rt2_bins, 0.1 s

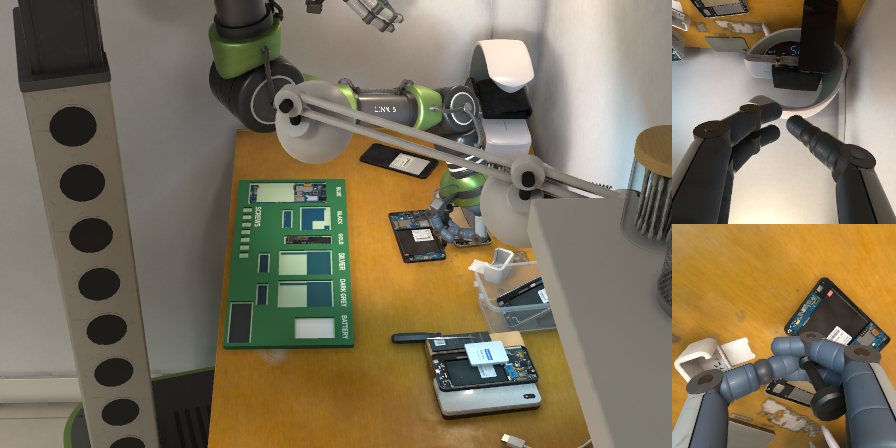R 448 -147 47, -9 17 -98, -56 81 19, 0, tips 0 4 125, 12 -1 128, -12 4 128. L 438 165 302, 71 -29 -64, 35 94 -4, 4, tips 0 11 146, 12 -10 147, -12 -10 147. Base. Camera -116 -1398 1054, 23 78 -58, 96 -28 0

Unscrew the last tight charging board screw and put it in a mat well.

0 129 130 129 128 128 169 255 128 128 128 128 128 128 128 128 128 128 128 128 128 128 128 246 128 128 128 128 128 128 128 128 128 128 128 128
